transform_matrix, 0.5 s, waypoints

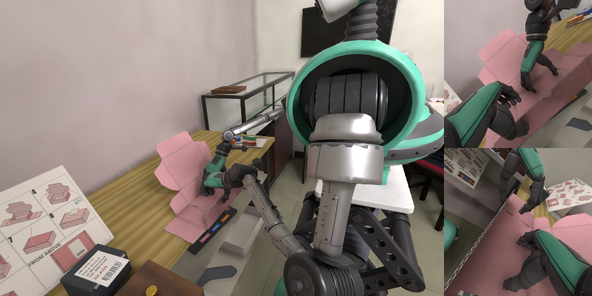R 472 -40 17, 2 0 -100, 17 99 1, 82, tips 15 -2 125, 21 93 126, 3 97 125, -12 96 122, -27 97 106. L 405 69 66, 26 -8 -96, -93 24 -27, 45, tips 15 -15 124, 21 -75 125, 4 -76 125, -13 -76 122, -27 -76 109. Base. Camera 12 623 563, 49 -77 -41, -86 -49 -10
right matrix: -0.985 0.169 0.023 0.472 0.169 0.986 0.004 -0.040 -0.022 0.008 -1.000 0.017; gripper: 0.082; thumb: 0.015 -0.002 0.125; index: 0.021 0.093 0.126; middle: 0.003 0.097 0.125; ring: -0.012 0.096 0.122; little: -0.027 0.097 0.106
left matrix: -0.255 -0.932 0.259 0.405 -0.967 0.242 -0.081 0.069 0.013 -0.271 -0.962 0.066; gripper: 0.045; thumb: 0.015 -0.015 0.124; index: 0.021 -0.075 0.125; middle: 0.004 -0.076 0.125; ring: -0.013 -0.076 0.122; little: -0.027 -0.076 0.109
base: 0.000 0.000 0.000

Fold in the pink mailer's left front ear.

right matrix: -0.986 0.165 0.014 0.469 0.165 0.986 0.002 -0.044 -0.013 0.004 -1.000 0.000; gripper: 0.081; thumb: 0.015 -0.001 0.124; index: 0.021 0.095 0.125; middle: 0.004 0.095 0.126
left matrix: -0.289 -0.940 0.179 0.411 -0.956 0.274 -0.105 0.137 0.050 -0.202 -0.978 0.037; gripper: 0.037; thumb: 0.015 -0.019 0.125; index: 0.021 -0.071 0.125; middle: 0.004 -0.071 0.125; ring: -0.013 -0.072 0.122; little: -0.027 -0.075 0.109
